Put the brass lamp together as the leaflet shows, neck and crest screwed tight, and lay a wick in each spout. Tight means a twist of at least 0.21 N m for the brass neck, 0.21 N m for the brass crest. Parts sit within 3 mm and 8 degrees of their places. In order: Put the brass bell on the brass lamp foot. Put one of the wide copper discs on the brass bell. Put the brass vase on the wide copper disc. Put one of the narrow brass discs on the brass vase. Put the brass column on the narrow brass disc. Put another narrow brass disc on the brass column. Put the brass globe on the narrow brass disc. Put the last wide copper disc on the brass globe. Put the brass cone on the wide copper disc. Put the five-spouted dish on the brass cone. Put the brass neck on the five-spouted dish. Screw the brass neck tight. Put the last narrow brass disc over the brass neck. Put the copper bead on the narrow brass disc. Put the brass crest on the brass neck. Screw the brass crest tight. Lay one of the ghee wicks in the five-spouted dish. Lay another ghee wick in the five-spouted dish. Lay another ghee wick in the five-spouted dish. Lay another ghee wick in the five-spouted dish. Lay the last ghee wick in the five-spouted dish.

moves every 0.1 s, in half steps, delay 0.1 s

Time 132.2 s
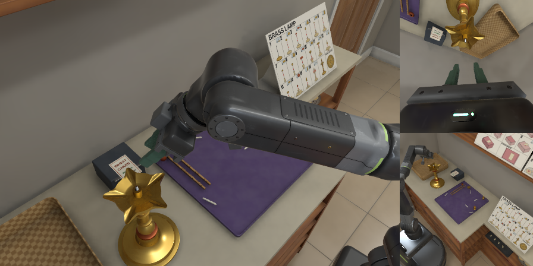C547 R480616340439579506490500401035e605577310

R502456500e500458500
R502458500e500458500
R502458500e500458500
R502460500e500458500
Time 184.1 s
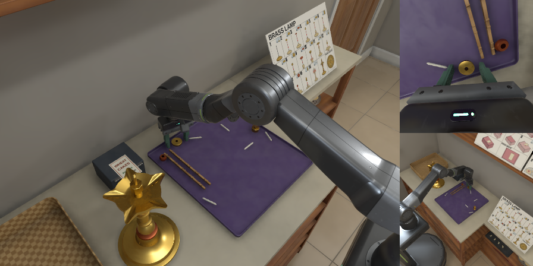C547 R486710432500600500412500453060e539605371

hold
hold
R502498498500500500460
R502498498500500500490
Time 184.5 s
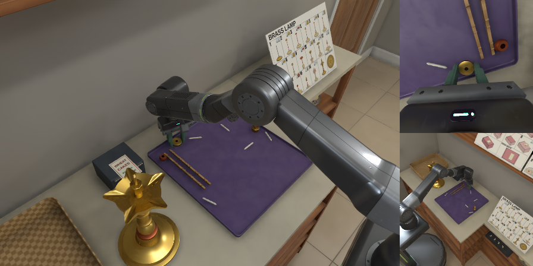C547 R486710432500600500412500453036e539605371

R502498500500500500490
R502496500500500500490
R502484500
R500466496
R499440486
R497420472500498500500
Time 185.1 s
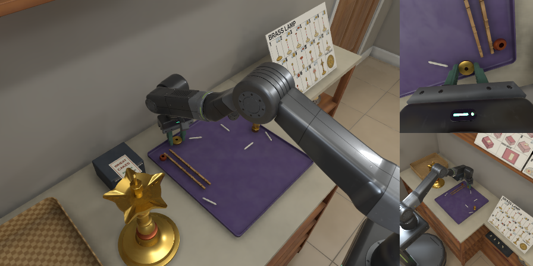C547 R486707432500600500412500453036e539603371

R494410454
R493408438500498500500
R489408425500498500500
R488408417500496500500
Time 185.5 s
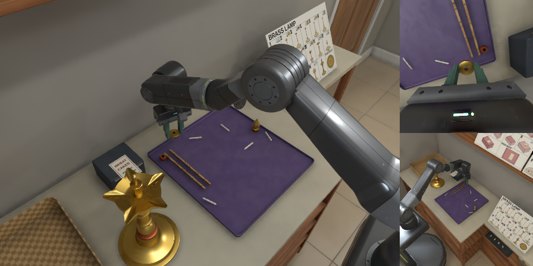C547 R485690423500600500412500452036e542587364

R488410413
R488410411498498500500
R488410411498496500500
R488410411
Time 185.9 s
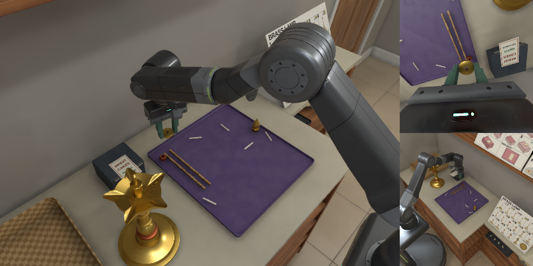C547 R482671405500600500413500450036e546571351

R488410411500498500500
R488410411500496500500
R488410411
R488410411
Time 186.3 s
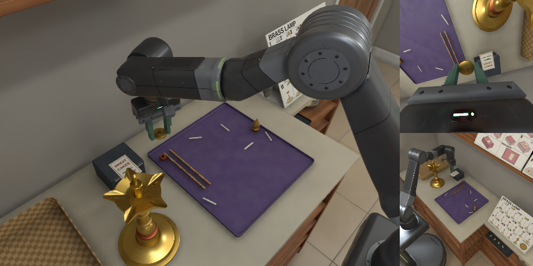C547 R479652386499600501415500448036e551559338

R488410411498498500500
R488412411498496500500
R488416407500496498500
R486424401
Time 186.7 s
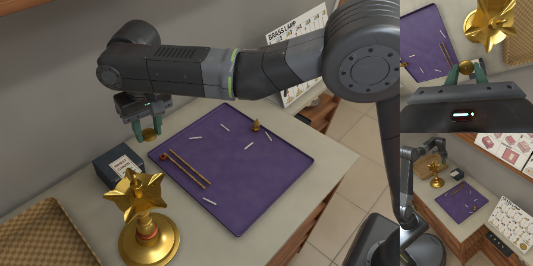C547 R476633367500600500416500446036e557551327

R486444401500498500500
R488464407
R493482432
R496494458
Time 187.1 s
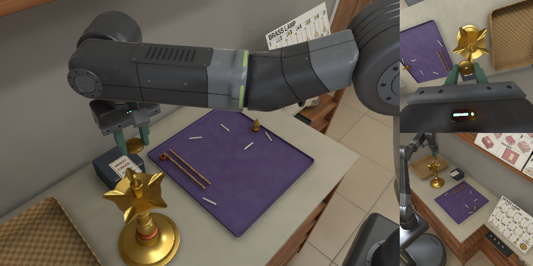C547 R473621347500600501417501445036e559547317

R499498482
hold
hold
R504498500
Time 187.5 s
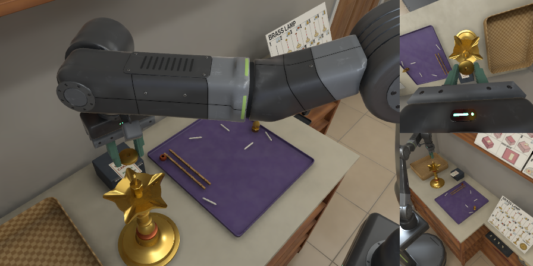C547 R472621341500600500417500445036e559547315

hold
hold
R504498502
R506498502
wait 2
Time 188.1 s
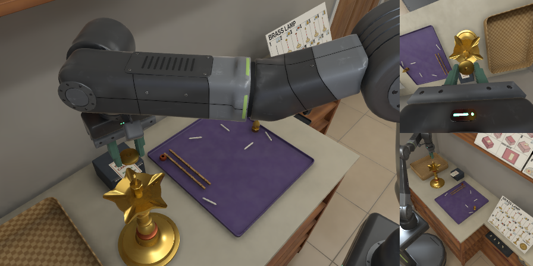C547 R472621341500600500417500445036e560547315

hold
R502510500
R504526500
R504542500
R504548500
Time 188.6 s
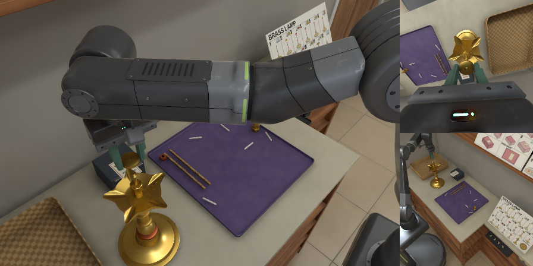C547 R472625341500600500417500445036e559547315

R504544500
R504538500
R504530500
R502526500
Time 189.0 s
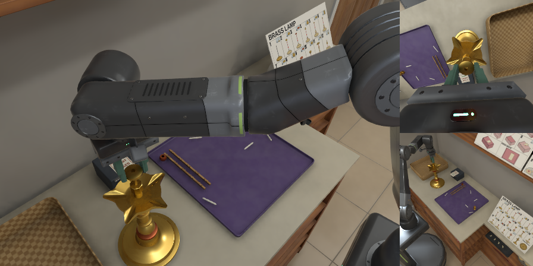C547 R472634341500600500417500445036e557549315

R502528500
R502530500
R504526500
R504518500
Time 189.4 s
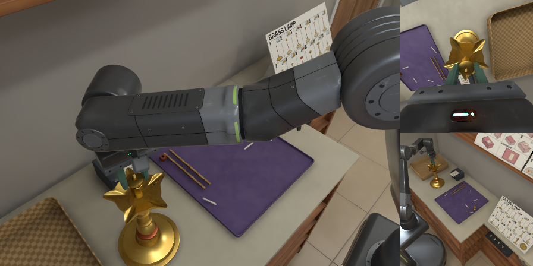C547 R472641341500600500417500445036e555550315

R504508500
hold
hold
R502500500500500500517
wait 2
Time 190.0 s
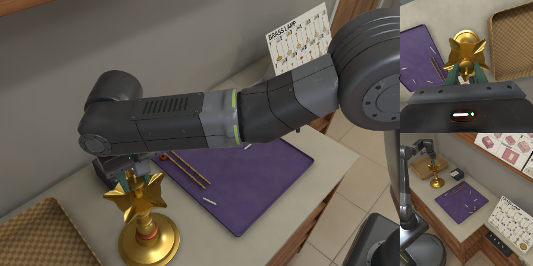C547 R472642341500600500417500445036e555550316

hold
hold
hold
R504490500
R504476500
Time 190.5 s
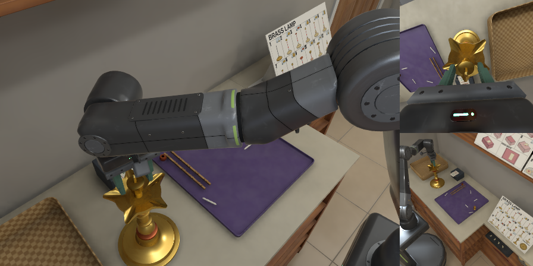C547 R472643341500600500417500445053e555551316

R504460502
R504448504500498500500
R503458514500490500494
R505480530500480500500
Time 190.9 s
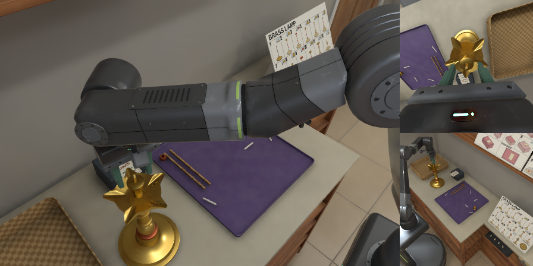C547 R472636341500600500417500444053e557549315

R506512554500464500500
R507538576500450500500
R508558592500440500500
R508568600500434500500
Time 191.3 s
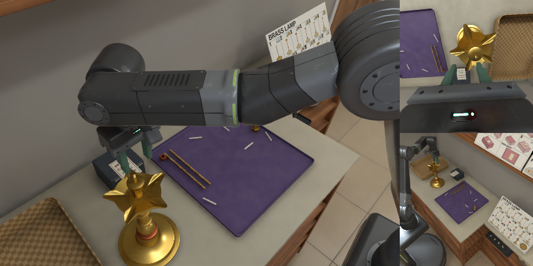C547 R473637352500600500433500426047e555551320

R508574600500432500500
R508578598500432500500
R508580596500434502500
R508582594500436502500
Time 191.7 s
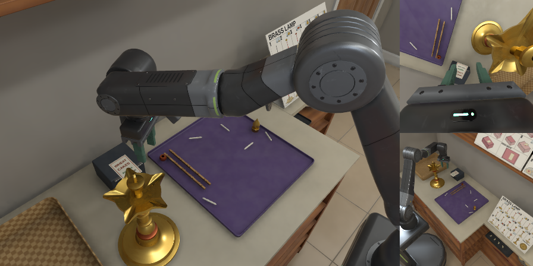C547 R474653373501600500476500403047e549559332

R508586592502440500500
R506588588502442500500
R506592584502442502500
R508594580500444502500
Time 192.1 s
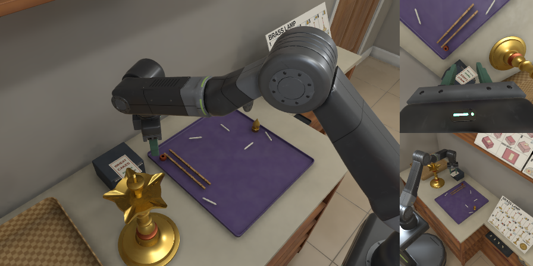C547 R475671393501600500521500402047e542572344

R507594572500450500500
R505590564502458500500
R504574548502466502500
R503550532502478502500
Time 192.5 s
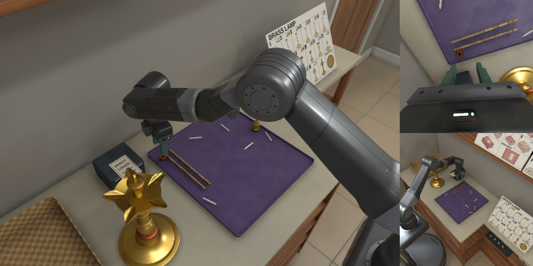C547 R476692409501600500555499417047e537588356

R501524516502488500500
R502508506
hold
hold
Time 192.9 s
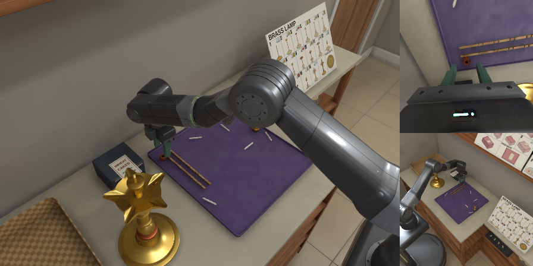C547 R476699414500600500564500423047e535594359

hold
R502510498
R502524498
R502540498
R502546500
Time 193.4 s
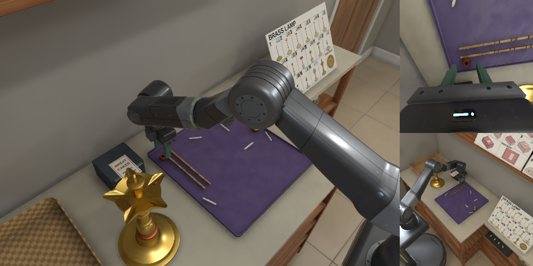C547 R476701413500600500564500423047e535595359

R502540500
R502526500500500502500
R502510498
hold
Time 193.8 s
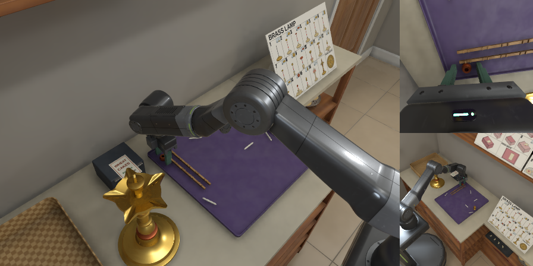C547 R476710414500600500564500423047e533601360

hold
R500498500
hold
R502498500500500500460
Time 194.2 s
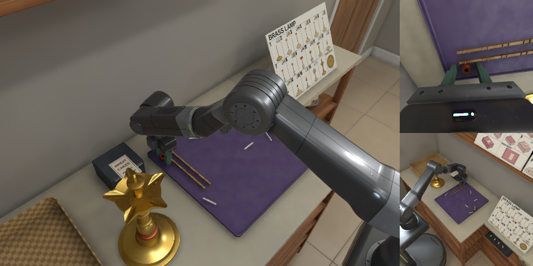C547 R476710414500600500564500423047e533601361

R502498498500500500460
R502498498500500500460
hold
R502498500500500500474
hold
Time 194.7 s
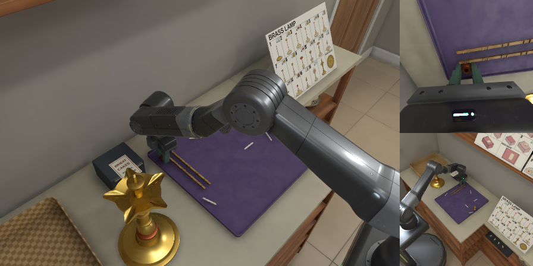C547 R476710413500600500564500423022e533601360

R502496500
R502486498
R502470498
R500444490
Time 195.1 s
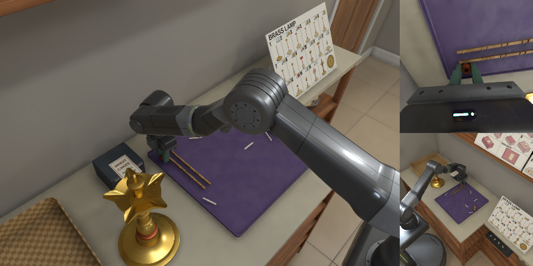C547 R476709413500600500564500423022e533600360

R501422478
R500410462
R498408448
R499406436
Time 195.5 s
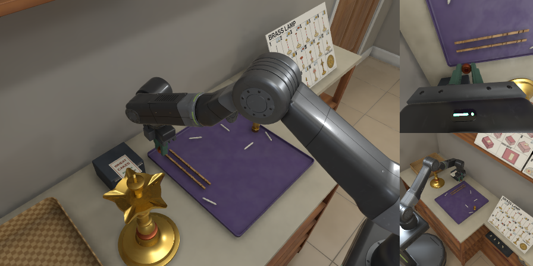C547 R476693408500600500564501423022e536589356

R499404428
R497404424
R497406422
R497406422
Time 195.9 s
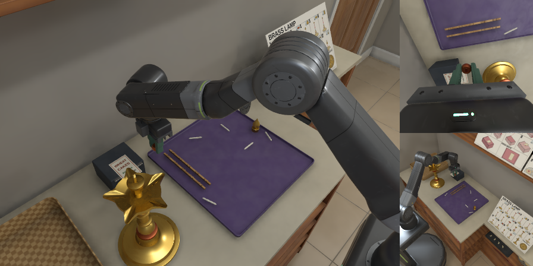C547 R475673393500600501564501423022e541573345

R499406422
R497406422
R497406422
R499406422
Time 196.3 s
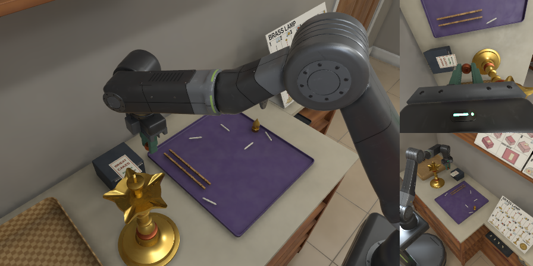C547 R474655378500600501564501423022e548560334

R499406422
R498410418
R498418412
R498438410
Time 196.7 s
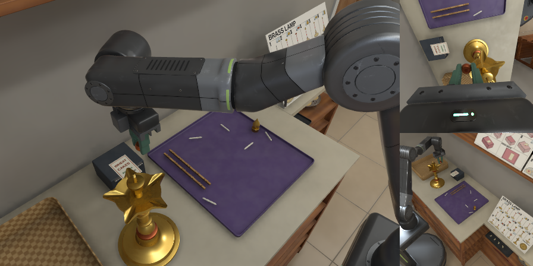C547 R473634359500600501564501423022e555552324

R498456416
R499478436
R502492460
R503500482
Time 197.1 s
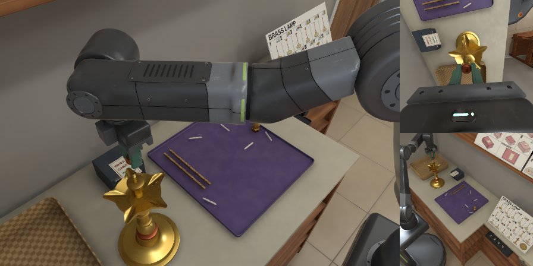C547 R472626343500600501564500423022e559548316

R502500494
hold
hold
R504508500
R504520500
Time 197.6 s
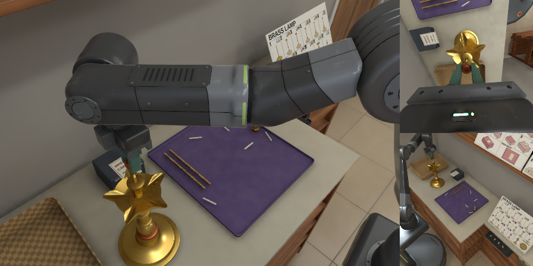C547 R472626341500600500564500423022e559547315

R504530500
R502532500
R502530500
R504524502
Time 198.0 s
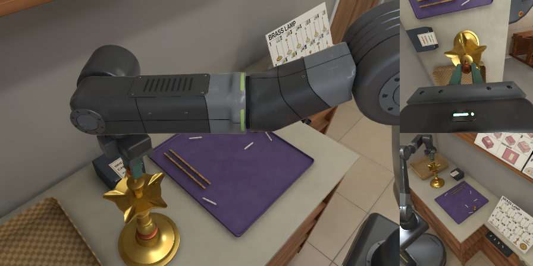C547 R472631341500600500564500423022e558548315

R504520502
R504520500
R502518500
R502514500
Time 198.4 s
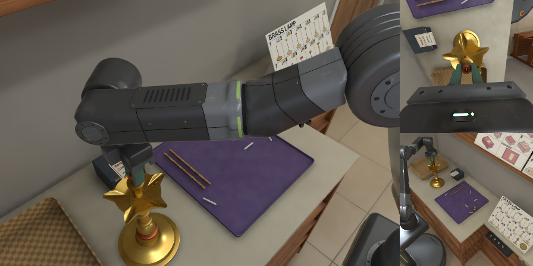C547 R472638341500600500564500423022e556549316

R504508500
hold
hold
R502500500500500500518
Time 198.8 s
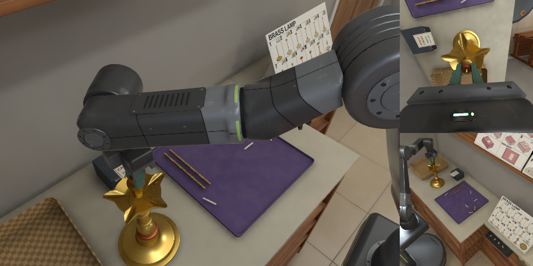C547 R472640341500600500564500423022e556550316

hold
hold
hold
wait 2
R504488500
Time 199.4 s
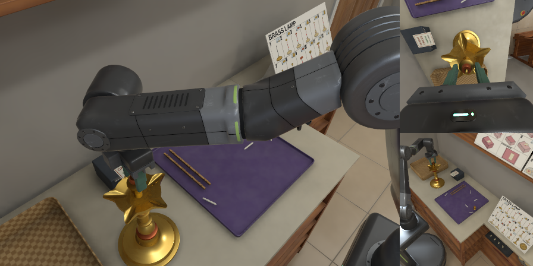C547 R472640341500600500564500423040e556550316

R504474500
R506464502
R510462508
R521472525500500500508
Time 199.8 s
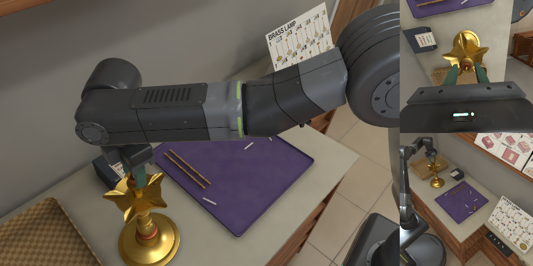C547 R472636341500600500564500423040e557549315

R540494546
R557520567
R568538583
R574548591500498500500
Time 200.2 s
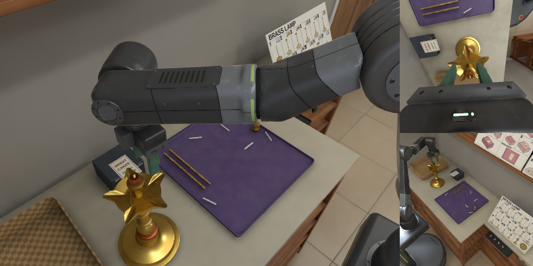C547 R479635350500600500564500423048e562546319

R576552593
R578552592
R578550592
R576550591
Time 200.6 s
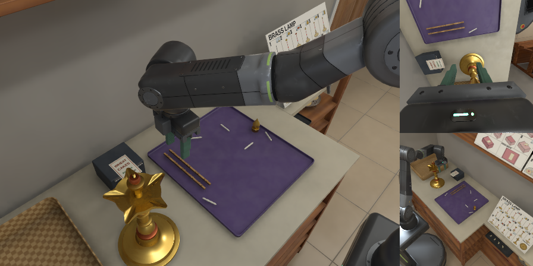C547 R495646370500600500565500424048e566545328

R576550591500498500500
R576552591
R576552591
R574552591
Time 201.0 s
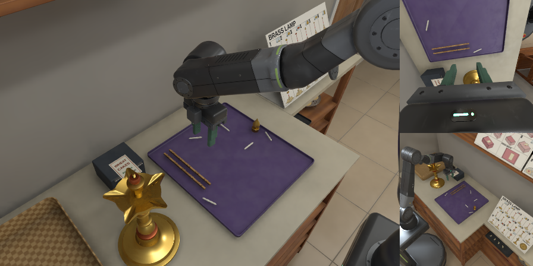C547 R511657390500600499566499424048e568546339

R576550591
R576552591502498500500
R576552591
R574550591
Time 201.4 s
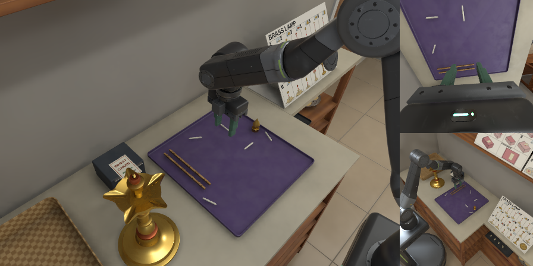C547 R527668409500600499566500425048e570551352

R574550589
R574552589
R574552591
R572550587502498500500
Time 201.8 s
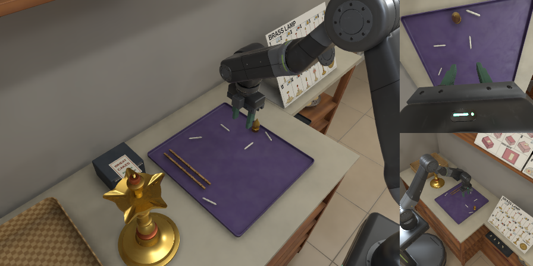C547 R542680429500600499566500425048e573559367

R569546579
R555536565
R536524544
R519510523
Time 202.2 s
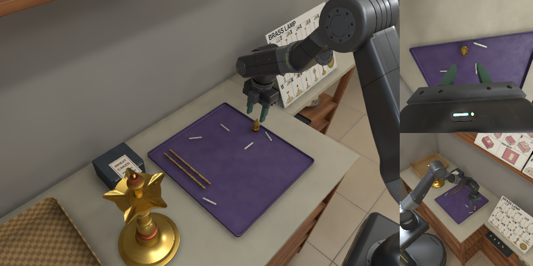C547 R557690446499600500567500426048e577568381

R508502506
hold
hold
hold
